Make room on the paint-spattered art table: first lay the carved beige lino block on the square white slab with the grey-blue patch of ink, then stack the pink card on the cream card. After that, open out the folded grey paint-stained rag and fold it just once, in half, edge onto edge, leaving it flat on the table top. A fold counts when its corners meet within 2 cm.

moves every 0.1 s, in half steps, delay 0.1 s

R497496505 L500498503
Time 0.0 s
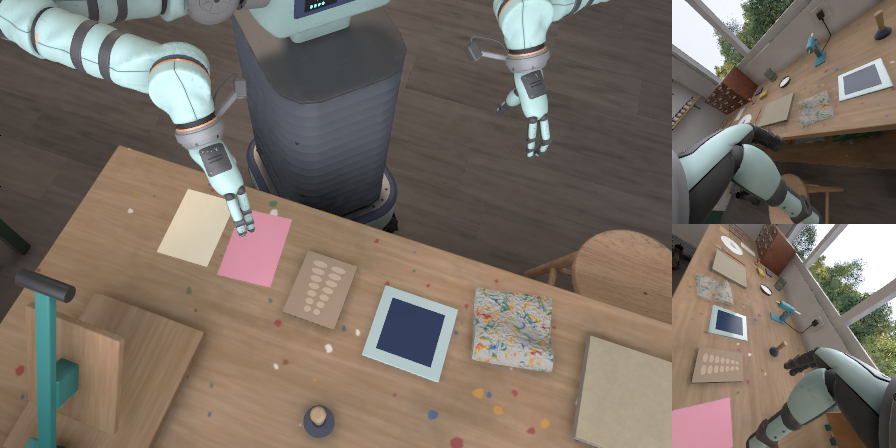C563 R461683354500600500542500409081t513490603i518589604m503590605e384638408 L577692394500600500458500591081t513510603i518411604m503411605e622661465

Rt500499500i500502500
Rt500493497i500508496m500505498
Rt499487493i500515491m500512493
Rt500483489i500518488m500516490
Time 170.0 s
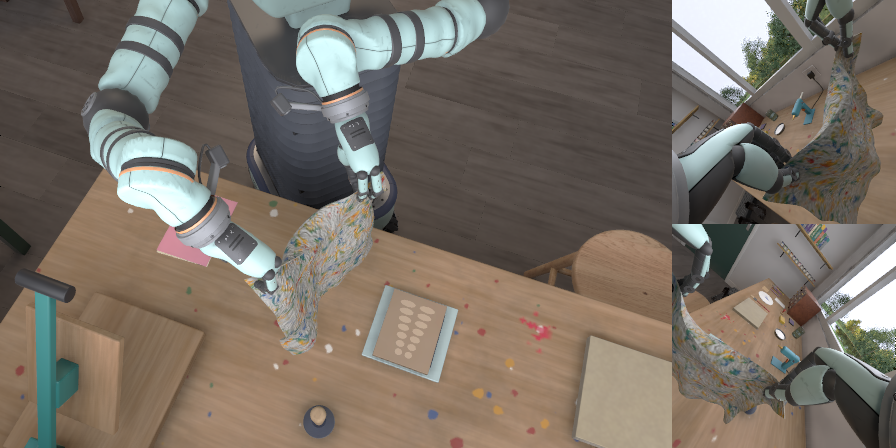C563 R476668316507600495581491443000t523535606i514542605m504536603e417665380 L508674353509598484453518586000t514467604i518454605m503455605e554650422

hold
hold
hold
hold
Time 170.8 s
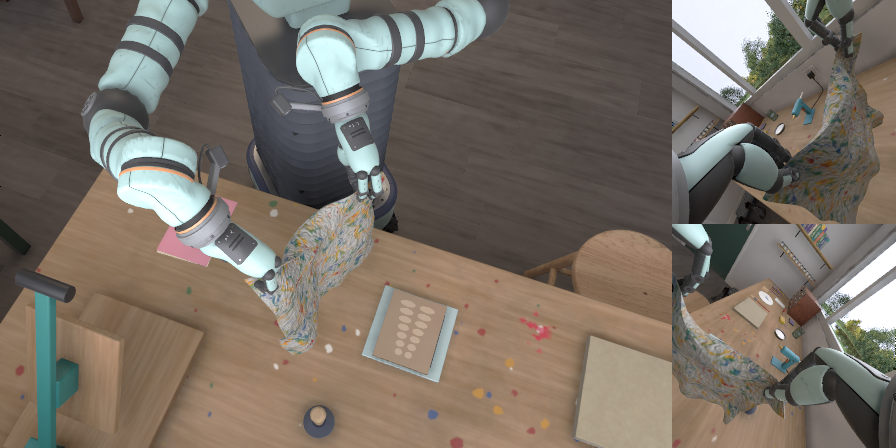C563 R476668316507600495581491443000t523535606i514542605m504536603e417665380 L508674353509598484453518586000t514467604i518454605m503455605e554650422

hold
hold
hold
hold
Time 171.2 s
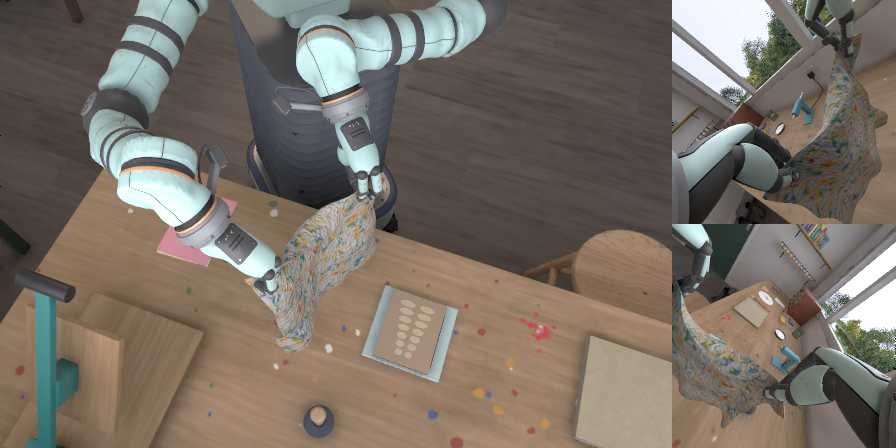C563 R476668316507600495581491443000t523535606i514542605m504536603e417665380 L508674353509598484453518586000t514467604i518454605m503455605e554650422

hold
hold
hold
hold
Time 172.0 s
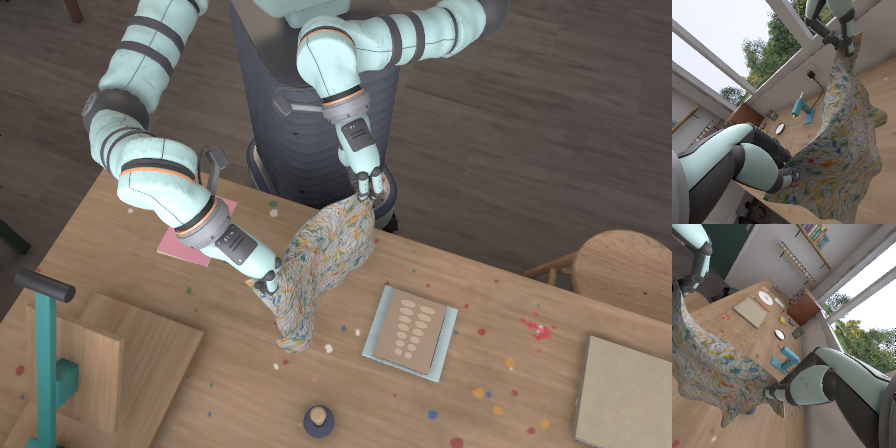C563 R476669315508600495581491443000t523535606i514542605m504536603e419666380 L509675352509598485452518586000t514467604i518454605m503455605e554651422

R517526461496500495500 L534526475500496500500
R520534460495500494500 L538534473500494500500
R520540468495502494500 L534540475500494500500
R510544482495502494500 L521542488498494499500
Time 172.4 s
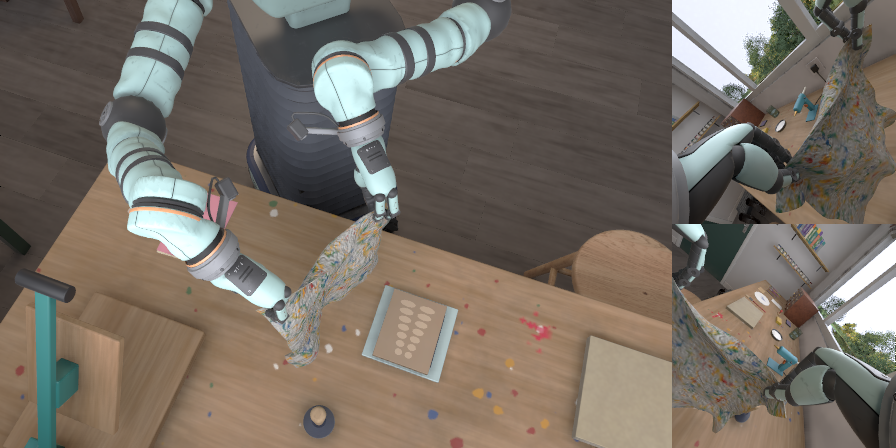C563 R480676306512599493581486443000t523535606i514542605m504536603e426669379 L516682346509598485449517584000t514468604i518454605m503456604e555654422

R496544499493500493500 L505544503497496498500
R477540518492500494500 L485542521495500497500
R463538533493502495500 L470538535495504497500e499524504
R455536540496502495500 L464536541495506497500
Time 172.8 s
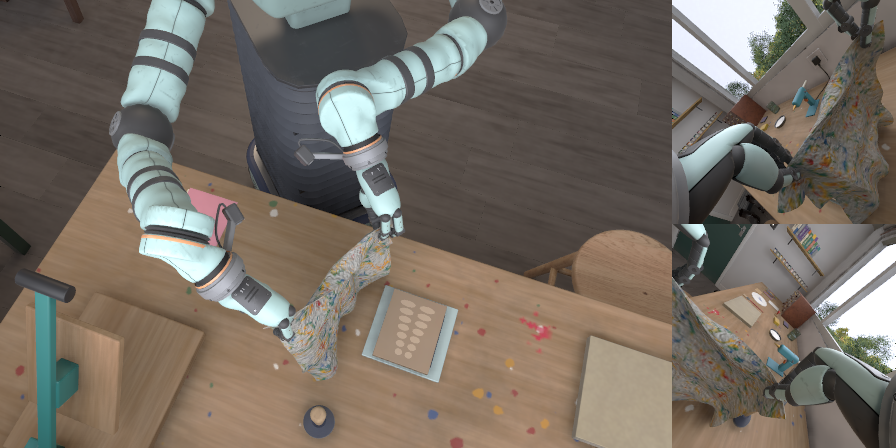C563 R480686306516598489580481444000t523535606i514542605m504536603e422676382 L515690345511598483448520583000t515468604i518454605m503457604e555658423

R454534541496502495500e456544542 L462534544497508498500
R454534541496502495500e456544545 L462534544497508498500
R451534542496502495500e457540548 L461532541497508498500
R453536540498504496500 L461534541498510499500
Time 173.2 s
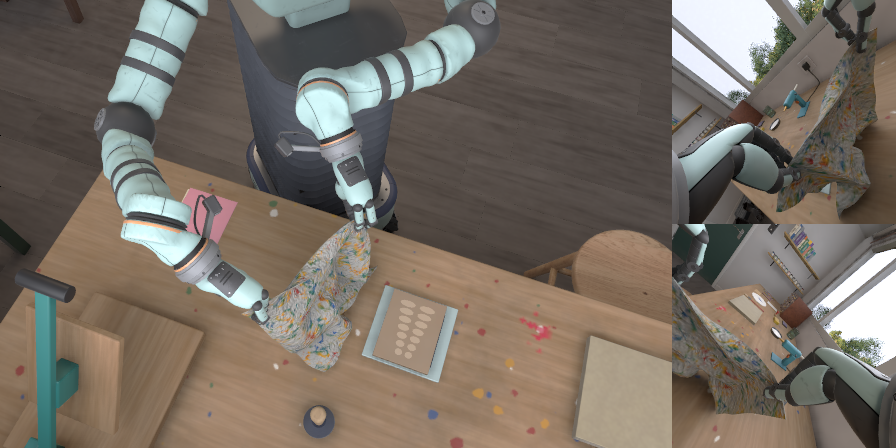C563 R470694314520597486579475443000t523535606i514542605m504536603e411686391 L507698353512597479453524585000t516468604i518453605m503457604e554664424

R454538541498504496500 L461538541498510499500e491512503
R455540540498502496500 L464540541498510499500e490494498
R457540538496502495500 L464538541498510499500e486482495
R457542538495504497500 L465540539498510499500e482478495
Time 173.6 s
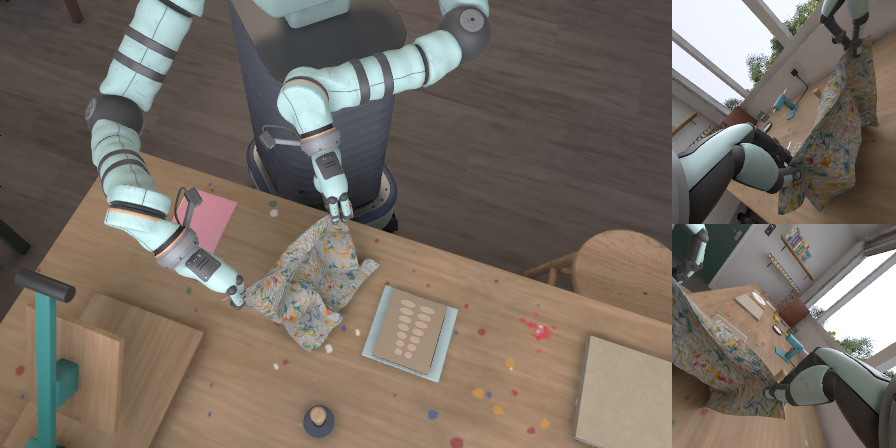C563 R461704323523596483577472442000t523535606i514542605m504536603e403694403 L498707361511596476459526587000t516468604i518453605m503457604e552666425

R457544538497504498500 L467542538498510499500e480490498
R459544537498504499500 L468540536500510500500e479510502
R460546536498504499500 L469540537500510500500e478520507
R462548534497504498500 L470542535500508500500e480530511
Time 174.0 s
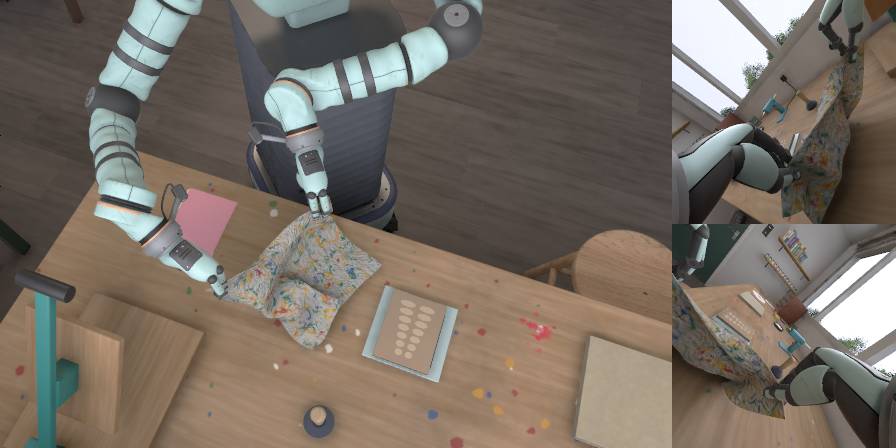C563 R451716331525595480574468441000t523535606i514542605m504536603e397703419 L489718369510596473467528590000t516468604i518453606m503457604e546666425

R463548533498504496500 L469542534502508501500e479536512
R462550534 L472544534502510501500
R463548533498504499500 L473544532500510500500
R466546532 L474542531501510498500e483534515
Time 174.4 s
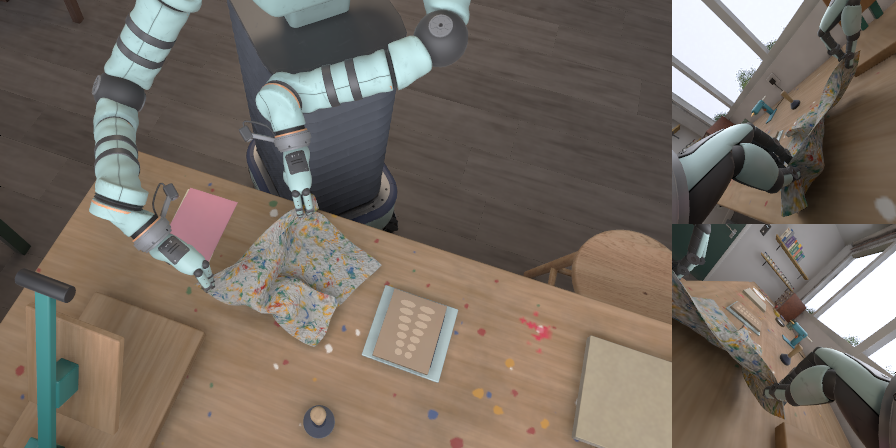C563 R444726338527594479572466440000t523535606i514542605m504536603e396707428 L483726375508596473472528592000t516467604i518453606m503457604e543671427

R467544530499502502500 L478538528501508498500e487542518
R475530522 L484530523500506500500e490536518
R484518513 L491518516502506501500e495524514
R493506507500502500500 L498508510
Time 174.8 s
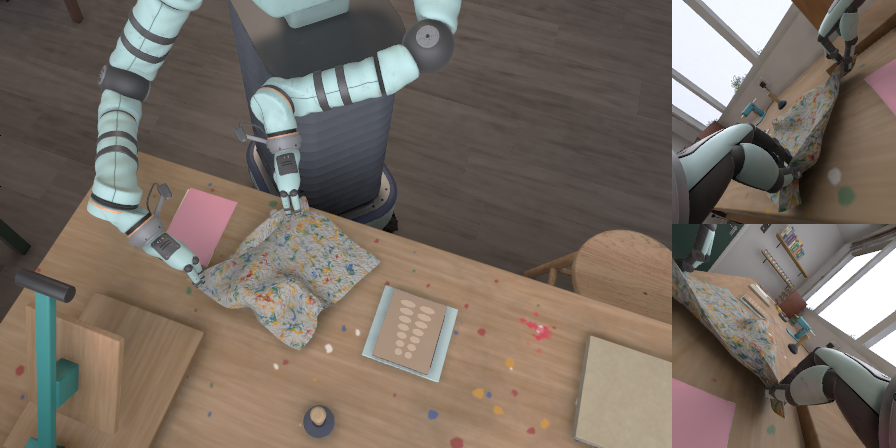C563 R437736343526594477571465439000t523535606i514542605m504536603e396710437 L477735379507596473478528593000t517468604i518452606m503457604e539679430

hold
L501500506500500500500
hold
R496494502
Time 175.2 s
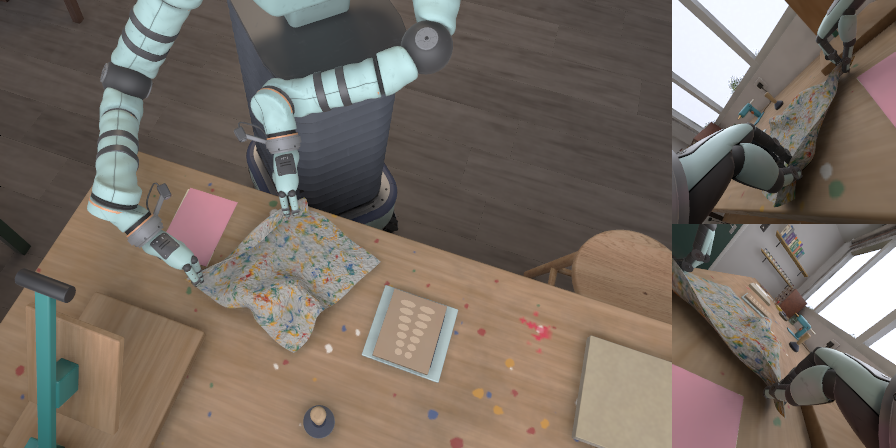C563 R436737344526594477570465438000t523535606i514542605m504536603e397710438 L477736380507596473479528594000t517468604i518452606m503457603e539681431

R495494504 L500496507
R493494507500500503500 L498496510500502500500
R489492512 L497498515500506500500
R487492518502500501500 L494498520500510500500e508512503
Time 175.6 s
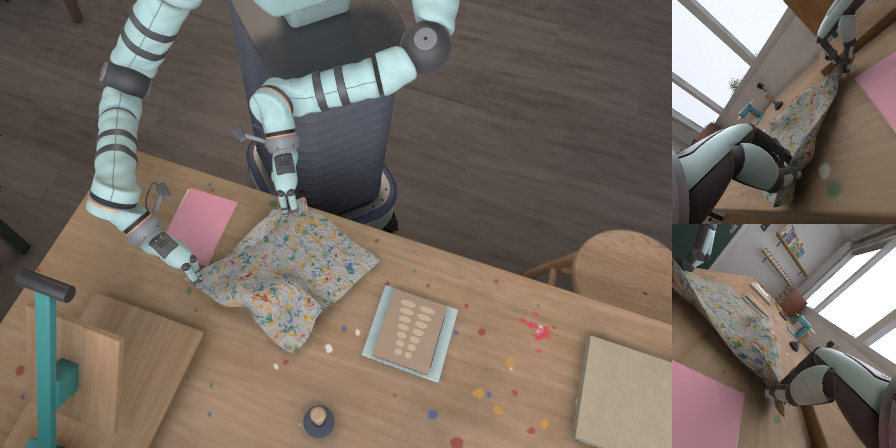C563 R436737345525594478571466438000t523535606i514542605m504536603e396710439 L476736381507596473480528594000t517468604i518452606m503457603e539681431

R485490521503500502500 L491496520502510501500e508516506
R482490522502500504500 L490496522502510501500e505514506
R482490522502500504500 L488496524500510500500
R482492522502500504500 L488496524500510500500
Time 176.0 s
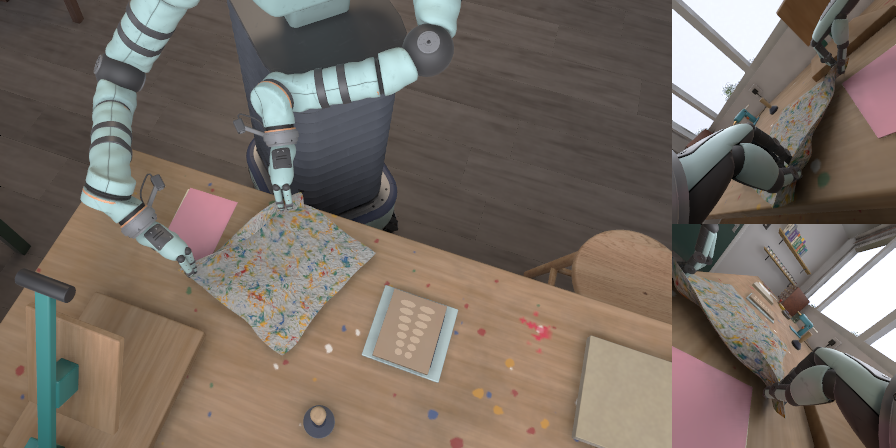C563 R433736349524595480571469437000t523535606i514542605m504536603e393709442 L474736384504596473486528595000t517468604i518452606m503457603e540683432

R482490522502500504500 L490496522500510500500
R485490519 L491498520500510500500e505510503
R488492514502500501500 L494498515502508501500e504516508
R493494510 L496496512e504514508
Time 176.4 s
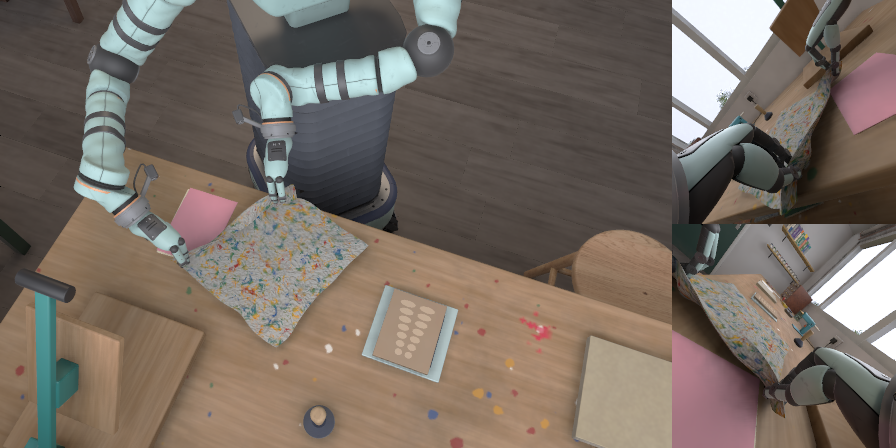C563 R429736354521596481572472437000t523535606i514542605m504536603e390706446 L470736388502596472494528596000t517468604i518452606m503457603e541685433

L500496507500502500500e502508504
hold
R497494500
hold
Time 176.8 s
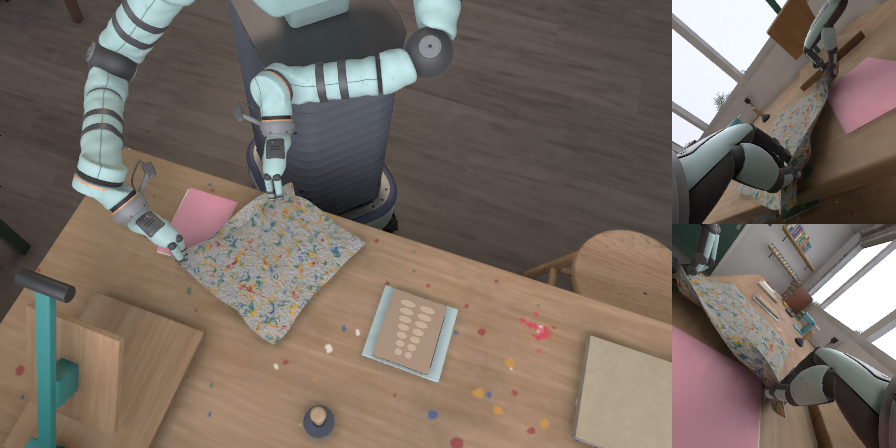C563 R428736355521596482572472437000t523535606i514542605m504536603e390706447 L470736389502596472495528596000t517468604i518452606m503458603e541687434

R499492502
R503486500500500503500 L505492503500498500500
R508476496502498504500 L506484502502496501500
R517460490504496505500 L510476500504492501500
R527446485505496506500e486476454 L515470496504488501500
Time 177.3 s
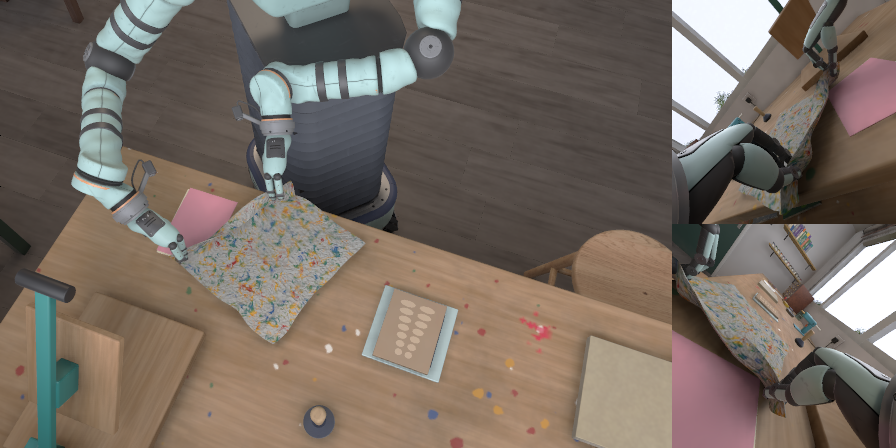C563 R429733354520597483573474437000t523535606i514542605m504536603e387704443 L470734388502596473493527596000t517467604i518452606m503458603e542687434

R535444478506496509500e490472442 L520466489504486501500e502482490
R541446473508494510500e492466431 L525466486506484499500e503468482
R546452469508494510500e498466423 L530470482507484500500e505464482
R548458465508494510500e506468421 L530472477506484502500e508462481
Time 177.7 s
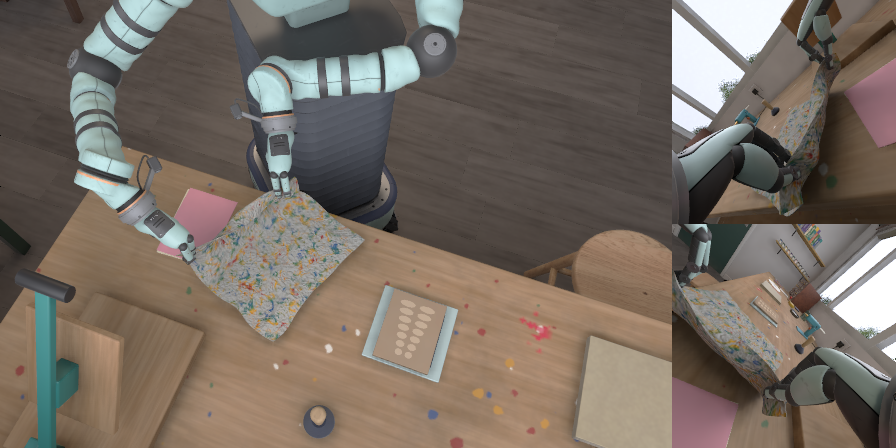C563 R436724349514598489577482439000t523535606i514542605m504536603e386699434 L474728386504597477484524596000t517467604i518453606m503458604e542683432

R552466463509494511500e517470419 L534478475504482501500e505462482
R555476460509494511500 L535484474504482501500e506464485
R555486460508494510500 L535492474506482502500e505464486
R553494459506496512500 L537498472506482502500e502466487
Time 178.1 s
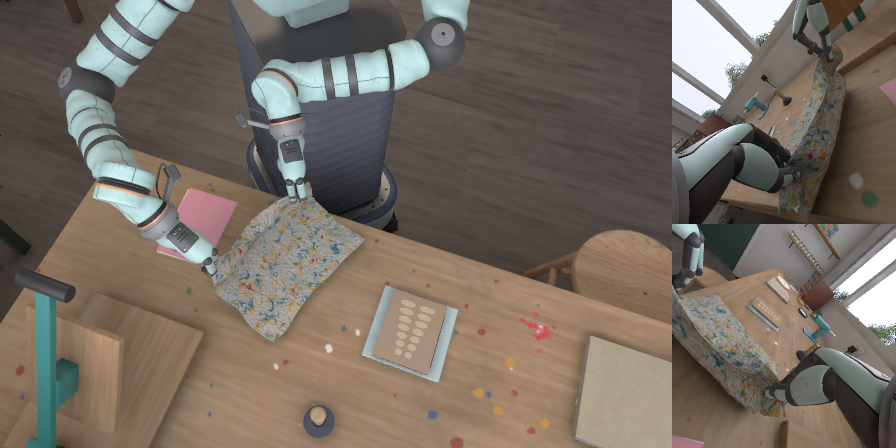C563 R448718340505600497581494442000t523535606i514542605m504536603e392692412 L482724379506598482469519593000t516467604i518453605m503457604e545673427

R553504459506496512500 L537502472504482501500e501470488
R553512459506494509500 L535508474504484501500e500476490
R549520461506494509500 L532514476505484503500e498490496
R546528466505494511500 L530518477505484503500
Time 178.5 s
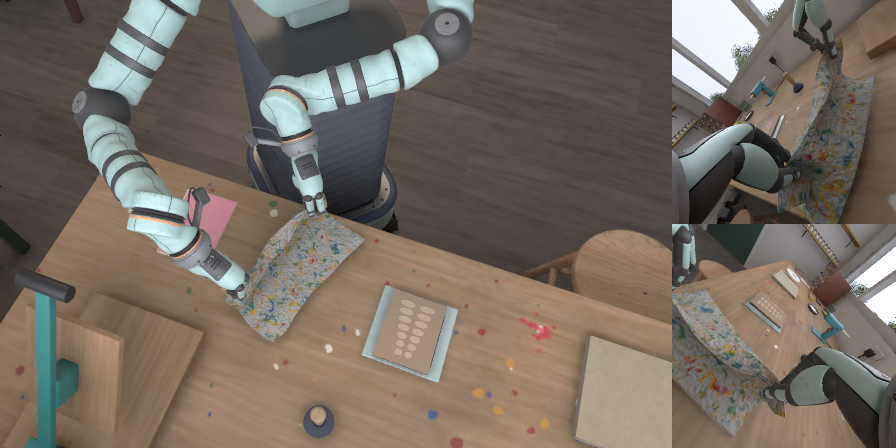C563 R458720331498600502583503444000t523535605i514542605m504536603e401690402 L489726373507599486458515590000t516468604i518453605m503457604e545669425

R539532471505494511500 L525522481505486503500
R532536478504496508500 L522524486505488503500
R523532484503498507500 L518520488503490502500
R517528490501498506500 L514516490502492501500
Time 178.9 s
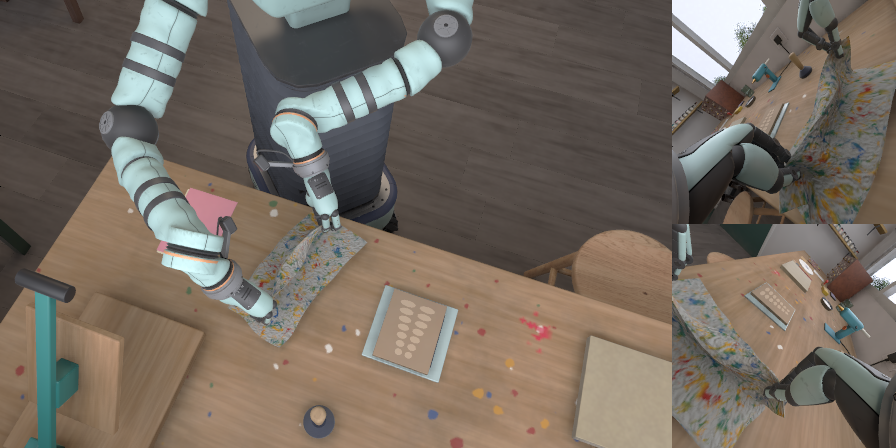C563 R467728324490599507585512448000t523535605i514542605m504536603e413691394 L495731368505599491448510585000t516468604i518454605m503457604e545670426

R513526492502498504500 L512514494502494501500
R511524495502498504500 L511512495502496501500
R507518497 L508508499502498501500
R506510499500500503500 L504504501502498501500
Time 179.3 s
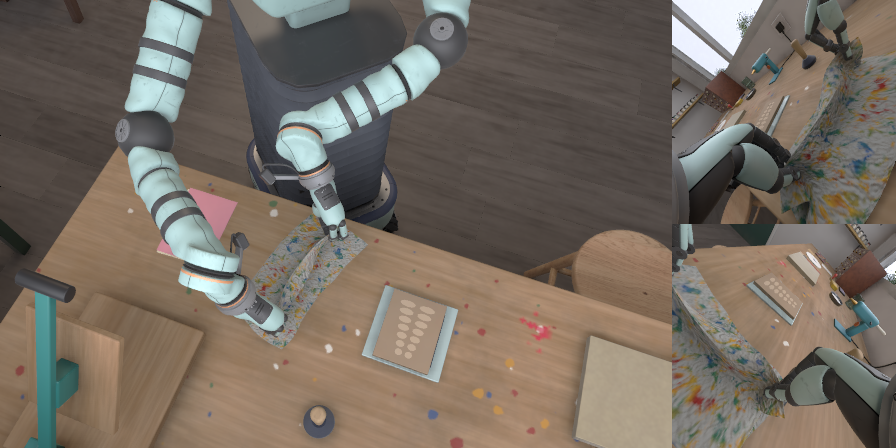C563 R470735322486599509585516450000t523535605i514542605m504536603e419692391 L497735366505600493444508582000t516468604i518454605m503457604e543672427

hold
hold
hold
hold
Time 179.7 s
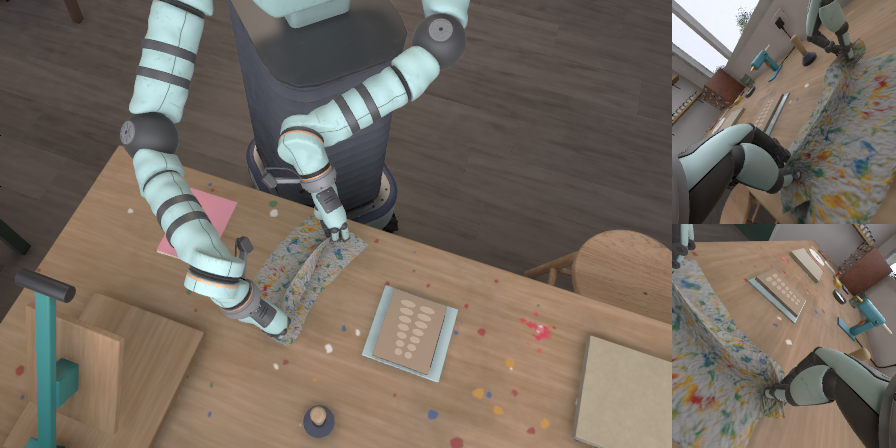C563 R470736322485598509585517450000t523535605i514542605m504536603e421692391 L498736366504600494443507582000t516468604i518454605m503457604e543673427

hold
L502498501
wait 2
R509496504500494500500 L503490502497506498500
R518494505500490500500 L503482502493512495500
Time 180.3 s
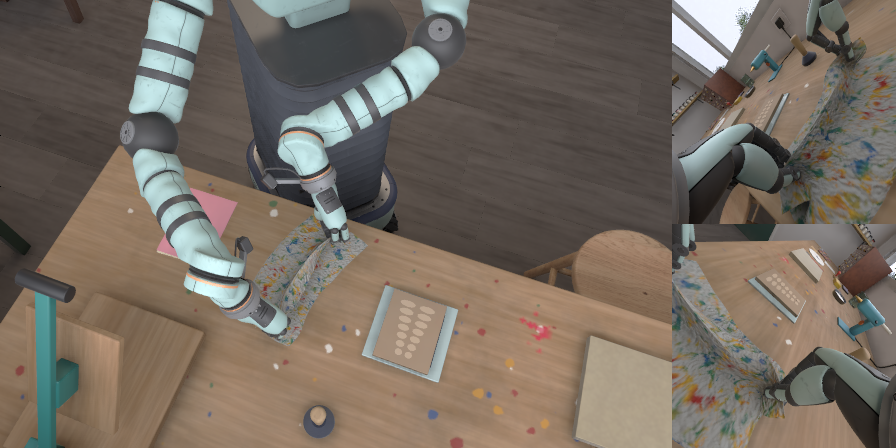C563 R470736322485598509585517451000t523535605i514542605m504536603e421692391 L498736365505600494444508582000t516468604i518454605m503457604e543673427

R523494506500490500500 L505480503491514496500
R523494506498490499500 L505482503492512497500
R514494505498492499500 L503488502497508498500t498493497i499505498m500498500
Lt497507500i500492500m500488501
